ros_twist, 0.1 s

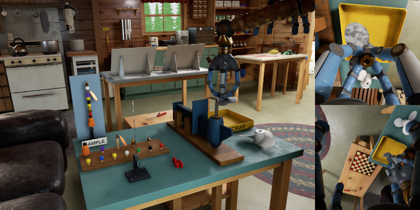R 717 53 423, 0 0 -100, 0 100 0, 195, tips 0 -110 179, 109 0 179, 0 109 179, -109 0 179. L 709 297 156, -1 1 -100, 94 -33 -1, 32, tips 0 25 179, 26 0 178, 0 -27 179, -25 0 179. Camera -388 605 439, 96 0 -29, -2 -100 -3

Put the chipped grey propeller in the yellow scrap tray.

right_twist: {linear: {x: 0.000, y: 0.000, z: 0.000}, angular: {x: 0.00, y: 0.00, z: 0.00}}
right_gripper: {position: 0.195}
right_thumb: {thumb_x: 0.000, thumb_y: 0.000, thumb_z: 0.000}
right_index: {index_x: 0.000, index_y: 0.000, index_z: 0.000}
right_middle: {middle_x: 0.000, middle_y: 0.000, middle_z: 0.000}
right_ring: {ring_x: 0.000, ring_y: 0.000, ring_z: 0.000}
left_twist: {linear: {x: 0.000, y: -0.003, z: -0.150}, angular: {x: 0.00, y: 0.00, z: 0.00}}
left_gripper: {position: 0.017}
left_thumb: {thumb_x: 0.000, thumb_y: 0.000, thumb_z: 0.000}
left_index: {index_x: -0.001, index_y: 0.010, index_z: 0.000}
left_middle: {middle_x: 0.002, middle_y: 0.000, middle_z: -0.010}
left_ring: {ring_x: 0.001, ring_y: 0.017, ring_z: 0.001}
